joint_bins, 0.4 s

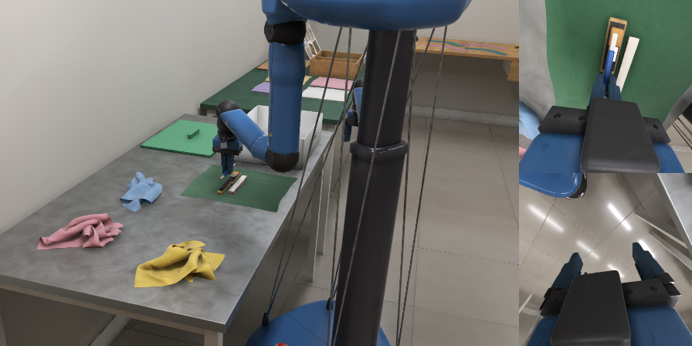R joints 39 -6 116 0 -110 -129, 319 -410 875, 0 0 -100, 100 0 0, 94. L joints -4 -9 116 5 -102 -49, 392 176 861, 8 -8 -99, -81 -58 -2, 9. Torso joints 727. Base. Camera -1098 1247 1612, 72 -58 -38, -62 -78 4

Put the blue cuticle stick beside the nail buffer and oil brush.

128 128 128 128 128 128 255 114 115 132 127 138 140 0 128 128 128 128
